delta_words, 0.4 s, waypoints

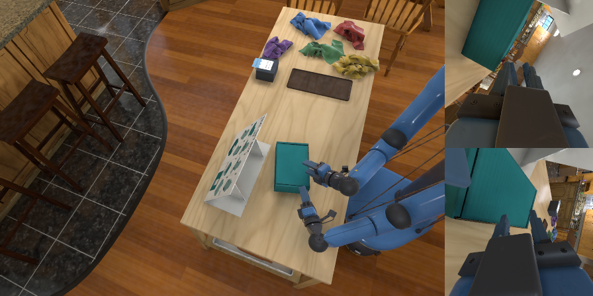R 306 1164 545, -49 57 66, -34 -82 46, 42. L 275 1179 436, -10 10 99, -37 -93 6, 36. Base. Camera 1296, -6 87 49, 100 7 0

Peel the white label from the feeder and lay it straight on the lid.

R right 0 L right 0 B494540479
